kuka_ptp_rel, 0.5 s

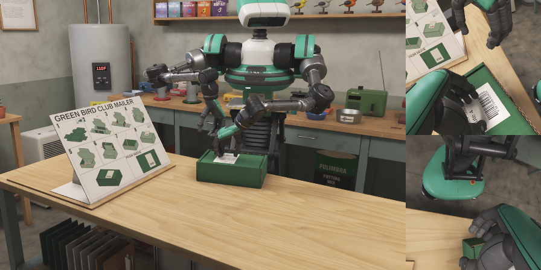R joints 69 46 -72 113 83 -95 -77, 395 -145 140, 37 -29 -88, -69 55 -47, 42, tips 15 19 124, 21 75 125, 4 75 125, -12 75 122, -28 77 109. L joints 61 15 -60 67 89 -79 -53, 482 -30 91, -16 1 -99, 10 100 0, 36, tips 15 -21 124, 21 -73 125, 4 -72 125, -13 -73 121, -27 -75 109. Torso joints 315. Base. Camera 1717 240 522, -92 -28 -28, -29 96 0

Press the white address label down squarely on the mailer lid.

R: PTP_REL {A1 -0.07, A2 0.23, A3 0.03, A4 0.12, A5 0.02, A6 0.06, A7 -0.10}
R: GRIP(41.3)
L: PTP_REL {A1 -2.60, A2 3.53, A3 -0.04, A4 8.91, A5 -1.08, A6 0.73, A7 4.75}
L: GRIP(37.0)
